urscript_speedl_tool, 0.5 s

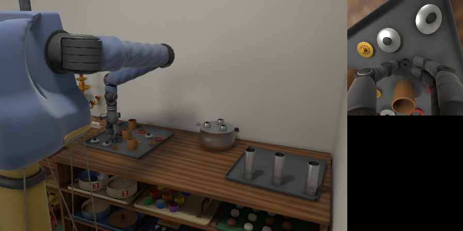R -371 792 1909, 0 100 1, -49 -1 87, 37, tips 0 -30 177, 15 30 178, -15 29 178. Base. Camera 823, 0 32 95, 100 1 0

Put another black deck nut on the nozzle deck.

speedl(in_tool([0.000, 0.000, 0.008, 0.00, 0.00, 0.00]), a=5)
rq_move(220)
set_thumb([0.000, 0.014, 0.000])
set_index([0.000, -0.011, 0.002])
set_middle([0.000, -0.014, 0.000])
set_base([0.000, 0.000, 0.000])
